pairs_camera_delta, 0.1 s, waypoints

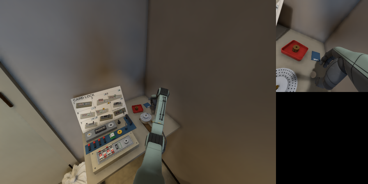R 155 136 910, 0 85 53, -10 -53 84, 48, tips 19 23 148, 30 90 150, 8 90 150, -13 48 79. Base. Camera 1591, 0 -84 -54

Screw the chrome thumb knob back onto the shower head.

position x=+2 y=+36 z=+27 rotation rx=+0.9 ry=-1.4 rz=-1.0 grip=-1 thumb thumb_x=+0 thumb_y=+0 thumb_z=+0 index index_x=+0 index_y=+0 index_z=+0 middle middle_x=+0 middle_y=+0 middle_z=+0 ring ring_x=+0 ring_y=+0 ring_z=-1 | base forward=+1 left=+0 turn_left=+0.0
